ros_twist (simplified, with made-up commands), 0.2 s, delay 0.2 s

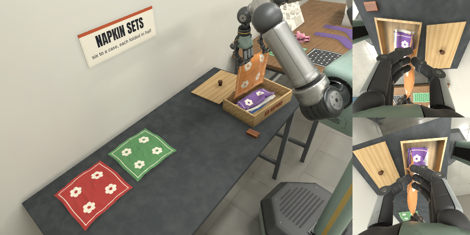R 549 -114 295, 0 0 -100, -100 1 0, 0, tips 0 -7 143, 23 6 146, 0 10 146, -23 7 146. L 552 79 295, 0 0 -100, 100 0 0, 0, tips 0 8 144, 23 -6 146, 0 -9 145, -23 -6 145. Base. Camera -189 1032 934, 63 -44 -64, -62 -78 -9

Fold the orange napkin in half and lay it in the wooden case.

right_twist: {linear: {x: -0.024, y: -0.001, z: -0.077}, angular: {x: 0.00, y: 0.00, z: 0.00}}
right_gripper: {position: 0.000}
right_thumb: {thumb_x: 0.000, thumb_y: 0.000, thumb_z: 0.000}
right_index: {index_x: 0.000, index_y: 0.000, index_z: 0.000}
right_middle: {middle_x: 0.000, middle_y: 0.000, middle_z: 0.000}
right_ring: {ring_x: 0.000, ring_y: 0.000, ring_z: 0.000}
left_twist: {linear: {x: -0.024, y: 0.002, z: -0.076}, angular: {x: 0.00, y: 0.00, z: 0.00}}
left_gripper: {position: 0.000}
left_thumb: {thumb_x: 0.000, thumb_y: 0.000, thumb_z: 0.000}
left_index: {index_x: 0.000, index_y: 0.000, index_z: 0.000}
left_middle: {middle_x: 0.000, middle_y: 0.000, middle_z: 0.000}
left_ring: {ring_x: 0.000, ring_y: 0.000, ring_z: 0.000}
cmd_vel: {linear: {x: 0.000, y: 0.000}, angular: {z: 0.00}}
